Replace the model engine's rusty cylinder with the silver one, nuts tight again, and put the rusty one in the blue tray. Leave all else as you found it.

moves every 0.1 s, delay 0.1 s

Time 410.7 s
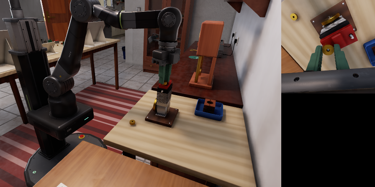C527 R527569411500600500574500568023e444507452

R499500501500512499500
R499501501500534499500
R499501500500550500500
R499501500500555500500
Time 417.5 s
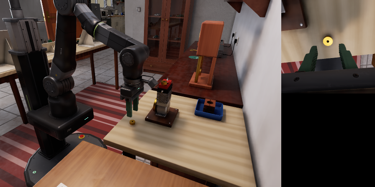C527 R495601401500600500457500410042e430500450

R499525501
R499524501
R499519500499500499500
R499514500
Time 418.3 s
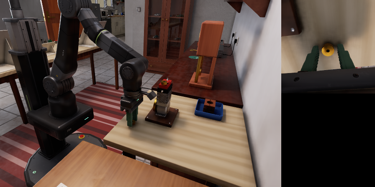C527 R495613401500600499457500410036e435503448

R499501500
hold
R499500500500500500493
hold
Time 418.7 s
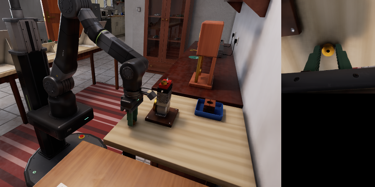C527 R495613401500600500457500410029e435503447

R499501500500500500493
R500501501
R500501501500500500493
hold
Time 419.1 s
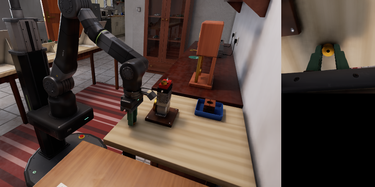C527 R495613401500600500457500410023e435503447

hold
R499491500500497500500
R499481500500492500500
R500468501500478500500
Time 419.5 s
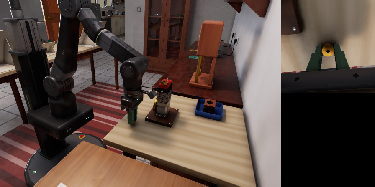C527 R495610401500600500460500408023e434503448

R502460502500464500500
R504453504500455500500
R507449506500451500500
R511448508500449500500
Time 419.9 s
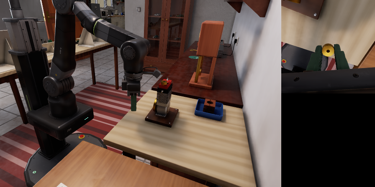C527 R497592402501600500514500401023e428500451

R514451510500449501500
R520454514499449501500
R526458518500449500500
R532465522500449500500
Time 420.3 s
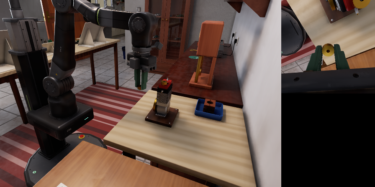C527 R505571407500600499578500438023e426498454

R536473524500449500500
R540483527500449500500
R541492528500450500500
R537503525500455500500
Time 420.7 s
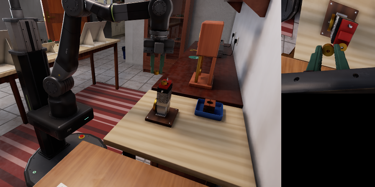C527 R521561417500600499600500508023e435502456

R529511520501463499500
R516515511501478499500
R505514504500492499500
R499509500
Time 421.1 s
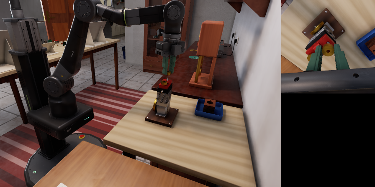C527 R532565424500600500586500550023e445507457

R498504500500500500500
hold
hold
hold
R499501499
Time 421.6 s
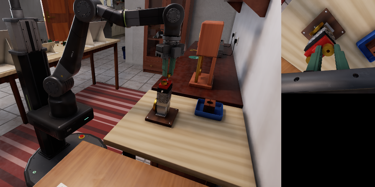C527 R532567424500600500586500551023e445507457

R499503499
R499504500
R499505500
R499505500
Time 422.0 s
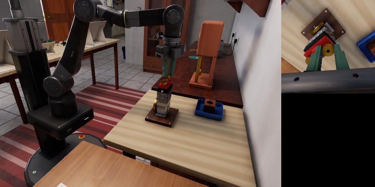C527 R532568423500600500586500551023e445507457

R498505500
R498504500
R499503500
hold
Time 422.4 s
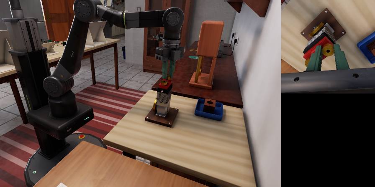C527 R532569423500600500586500551023e445507457

hold
R499502500500522500500
R499502500500544500500
R499502500500554500500
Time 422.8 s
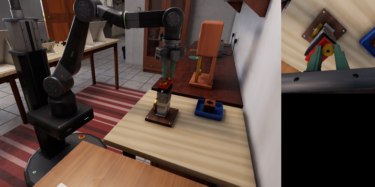C527 R532569423500600500595500531023e446507457

R499502500500555500500
R499502500500554499500
R499502500500554499500
R499502500500555500500
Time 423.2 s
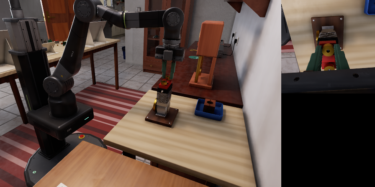C527 R532570423500600500589499454023e446507457

R498501500500555500500
R498501500500555500500
R498501500501555500500
R498501500501554500500
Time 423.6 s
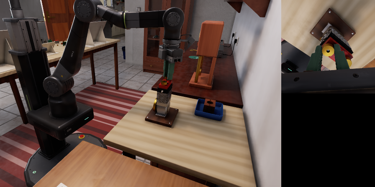C527 R532570423500600499529499404023e446507457

R498501500500554500500
R498501500500554500500
R498501501500554500500
R498501501500554500500
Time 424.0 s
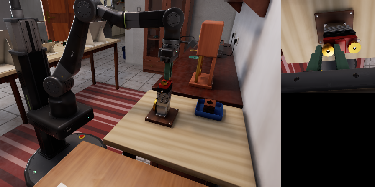C527 R532570423500600500451500413023e446507457

R498501501500554499500
R498501501500554499500
R498501501501554500500
R498501501501555500500
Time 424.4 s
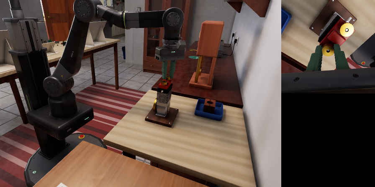C527 R532570423500600499403500474023e445507457

R499501501501555499500
R499501501500554499500
R499501501500554500500
R499501501501554500500
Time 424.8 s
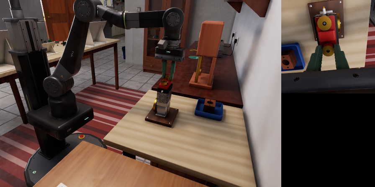C527 R532570423500600499414500551023e445507457

R499501501501554499500
R499501501500554499500
R499501501500550500500
R499501501500532500500
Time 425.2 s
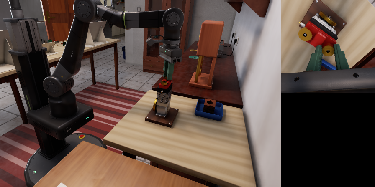C527 R532570423500600500477500597023e445507457

hold
hold
R499501501500500500500
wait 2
R499501501500499500514
R499501501500499500508
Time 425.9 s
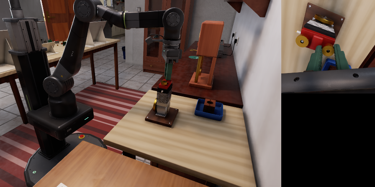C527 R532570423500600500496500600023e446507457

hold
R499501500
hold
hold
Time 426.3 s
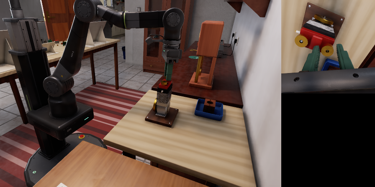C527 R532570424500600500495500600031e446507457

R499500500500497500500
R499500500500479500500
R499500500500459500500
R499500500500449500500
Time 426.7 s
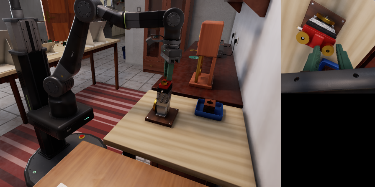C527 R532570423500600500474500597031e446507457

R499500500500447500500
R499500500500446500500
R498500500500447500500
R498500500500447500500
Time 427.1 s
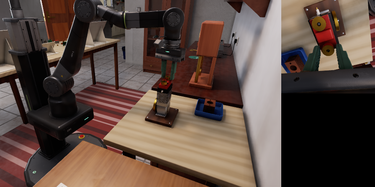C527 R532570423500600500413500550031e446507457

R499500500500447500500
R499501500500447500500
R499501500500447500500
R499500500500447500500
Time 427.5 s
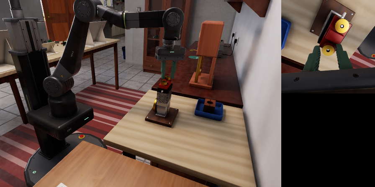C527 R532570423500600500403500475031e445507457

R499500500500447500500
R499500500500447500500
R499500500500447500500
R499500500500447500500
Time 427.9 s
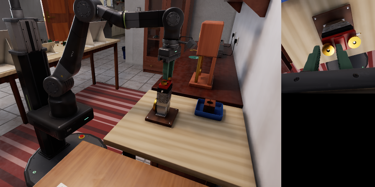C527 R532569423500600500450500414031e445507457

R499500500499447500500
R498500500499447500500
R498500501500447500500
R499501500500447500500
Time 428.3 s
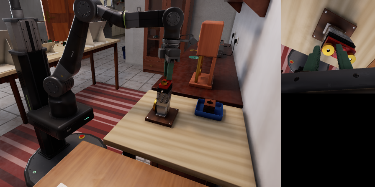C527 R532569423500600500526500403031e445507457

R499501500500447500500
R499500500499447500500
R499500500499447500500
R499500500500447500500
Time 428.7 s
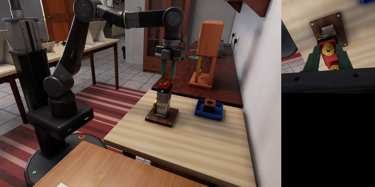C527 R532569423500600500586499450031e445507457

R499500500500447500500
R499500500500447500500
R498500500500447500500
R499500500500447500500
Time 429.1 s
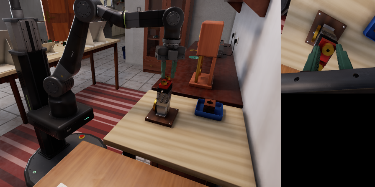C527 R532569423500600500597500526031e445507457

R499500500500450500500
R499501500500469500500
R498501500500489500500
hold
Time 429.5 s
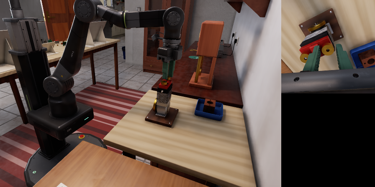C527 R532569423500600500568500574031e446507457

R499500500500500500493
hold
hold
hold
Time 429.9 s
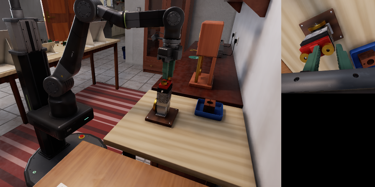C527 R532569423500600500567500574031e446507457

hold
R499500500500500499493
hold
R499500500500500500493
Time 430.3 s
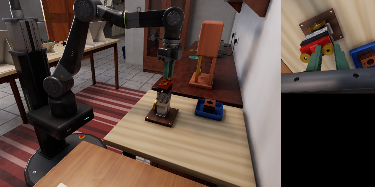C527 R532569423500600500567500574023e446507457

R499500501500503500500
R499500501500522500500
R499500500500542500500
R499500500500551500500
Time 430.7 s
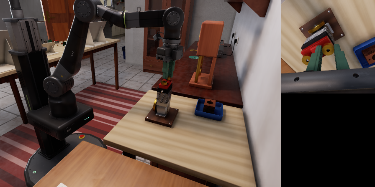C527 R532569423500600500582500558023e446507457

R499500500500553500500
R499500500500553500500
R499500500500553500500
R499500501500553500500
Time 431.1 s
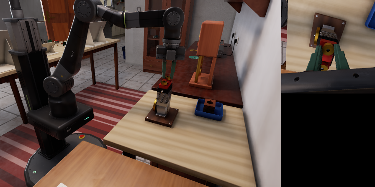C527 R532569423500600500599500484023e446507457

R499500501500553499500
R499500501500553499500
R499500500500553500500
R499500500500553500500
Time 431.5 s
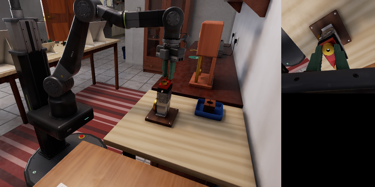C527 R532569423500600500558500419023e445507457

R499500500500553499500
R499500500500553499500
R499500501500553500500
R499500501501553500500
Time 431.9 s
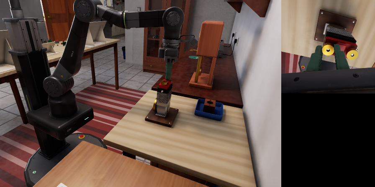C527 R532569423500600499484499401023e445507457

R499500501501553499500
R499500500500553499500
R499500500500553500500
R499500501501553500500
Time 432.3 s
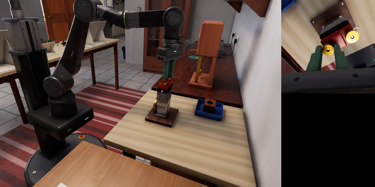C527 R532569423500600499419500441023e445507457

R499500501500554499500
R499500501500554499500
R499500501500553499500
R499500501501553499500
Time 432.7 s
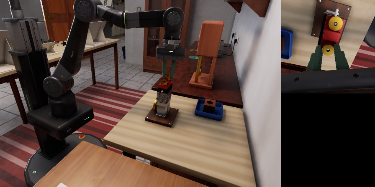C527 R532569423500600499401500517023e446507457

R499500501501553499500
R499500500500553499500
R499500500500553500500
R499500501500553500500
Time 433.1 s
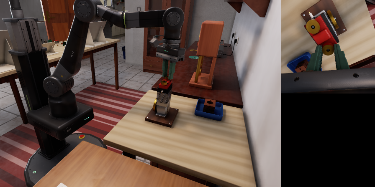C527 R532569423500600500442500581023e445507457

R499500501500549499500
R499500501500531499500
R499500501500512500500
hold
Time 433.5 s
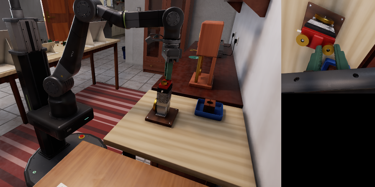C527 R532569423500600500495500600023e445507457

hold
R499500500500499500514
R499500500500499500508
hold
hold
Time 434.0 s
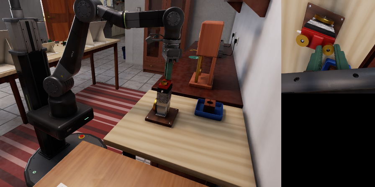C527 R532569423500600500495500600029e446507457

R499501501500497500500
R498501500500478500500
R498501500500458500500
R499500500500449500500
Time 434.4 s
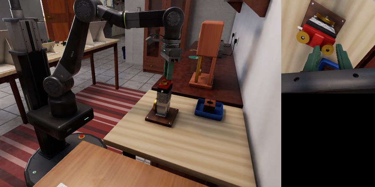C527 R532569423500600500474500596031e446507457

R499500500500448500500
R499501500500447500500
R499501500500447500500
R499500500500447500500
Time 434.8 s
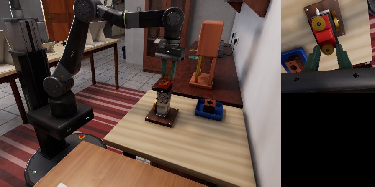C527 R532569423500600500414500550031e445507457

R499500500500447500500
R499500500500447500500
R499501500500447500500
R498501500500447500500
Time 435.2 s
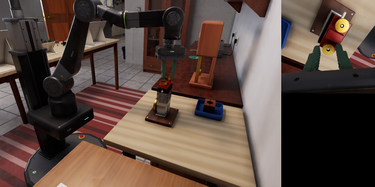C527 R532569423500600500403500475031e445507457

R498500500500447500500
R499500500500447500500
R499500500500447500500
R499501500499447500500
